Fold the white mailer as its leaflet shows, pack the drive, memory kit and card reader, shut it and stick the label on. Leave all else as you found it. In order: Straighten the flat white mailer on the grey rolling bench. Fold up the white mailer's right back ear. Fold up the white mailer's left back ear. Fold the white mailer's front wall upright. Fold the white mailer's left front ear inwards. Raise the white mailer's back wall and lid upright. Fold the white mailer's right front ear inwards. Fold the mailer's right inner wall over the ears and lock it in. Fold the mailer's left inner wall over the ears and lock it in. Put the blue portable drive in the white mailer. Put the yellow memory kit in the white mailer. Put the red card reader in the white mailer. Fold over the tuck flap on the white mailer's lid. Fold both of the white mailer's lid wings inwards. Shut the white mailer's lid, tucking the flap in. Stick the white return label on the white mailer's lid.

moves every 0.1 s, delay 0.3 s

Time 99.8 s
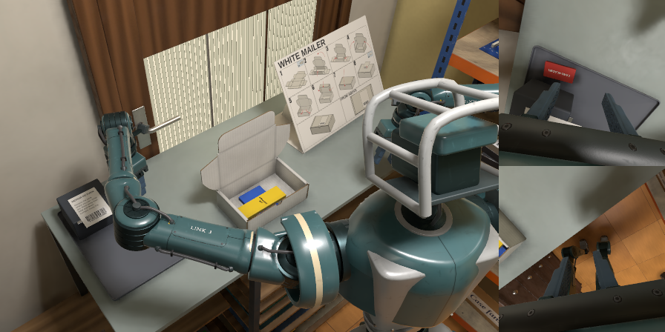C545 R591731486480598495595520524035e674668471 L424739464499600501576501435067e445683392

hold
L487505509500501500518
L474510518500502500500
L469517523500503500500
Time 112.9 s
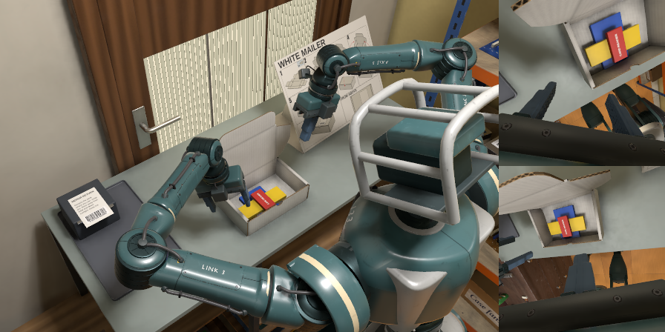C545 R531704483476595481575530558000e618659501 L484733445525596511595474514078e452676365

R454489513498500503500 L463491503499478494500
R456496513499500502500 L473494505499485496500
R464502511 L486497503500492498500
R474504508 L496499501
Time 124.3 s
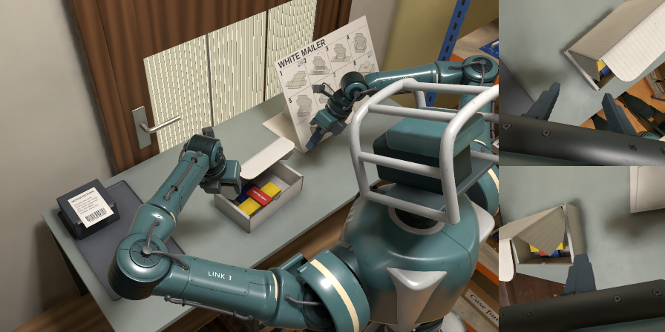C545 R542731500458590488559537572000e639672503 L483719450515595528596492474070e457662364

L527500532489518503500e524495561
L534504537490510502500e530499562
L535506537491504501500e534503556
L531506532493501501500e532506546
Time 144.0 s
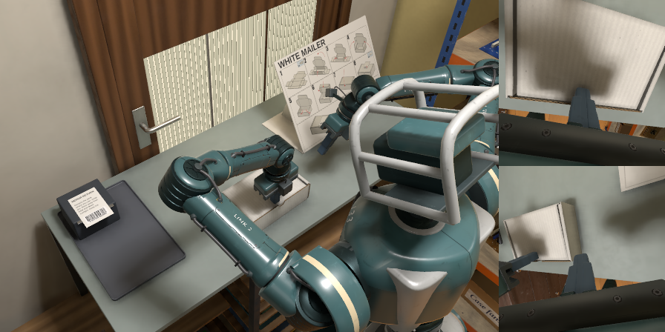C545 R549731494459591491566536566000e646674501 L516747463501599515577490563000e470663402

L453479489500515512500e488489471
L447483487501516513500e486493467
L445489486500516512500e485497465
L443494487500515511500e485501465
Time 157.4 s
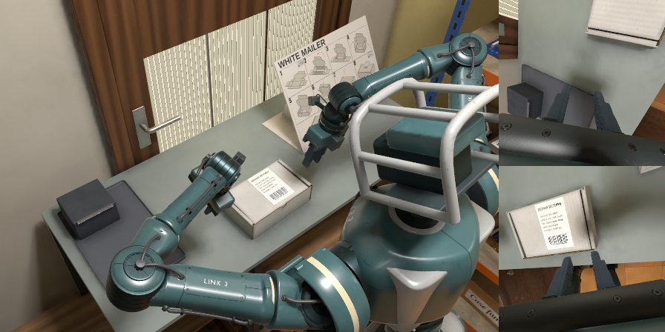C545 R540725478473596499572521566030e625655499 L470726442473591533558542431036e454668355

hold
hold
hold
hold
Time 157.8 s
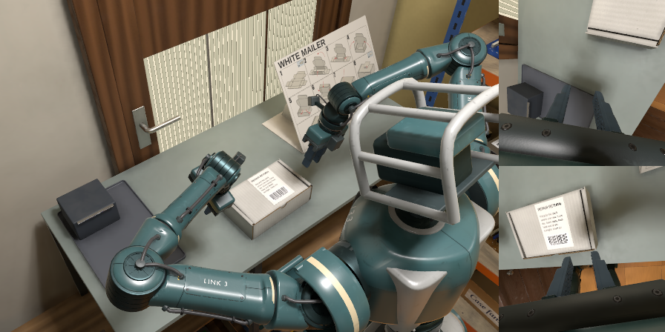C545 R540725478473596499572521566030e624655499 L471726442473591533558542431036e454668355

hold
hold
hold
hold
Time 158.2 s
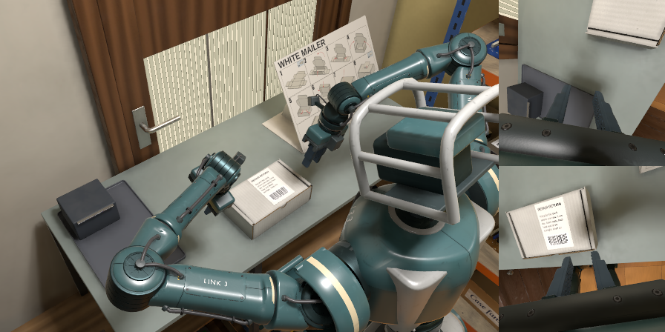C545 R540725478473596499572521566030e624655499 L471726442473591533558542431036e454668355

done
